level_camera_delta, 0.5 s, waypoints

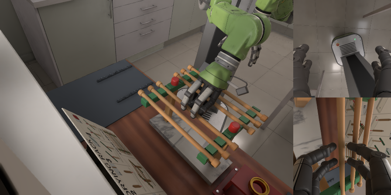R 158 432 371, -44 83 -35, -64 -56 -53, 20, tips 19 -18 146, 18 17 146, -18 18 147, -18 -18 147. L 403 439 703, -14 99 1, -67 -10 73, 126, tips 18 74 147, 18 -74 147, -18 -74 147, -18 74 147. Base. Camera 652, 4 72 69, 100 -5 0

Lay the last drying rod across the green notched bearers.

R508484508500501500501t500500500i500500500m500501500r500500500 L499500500500500500500 B500500500
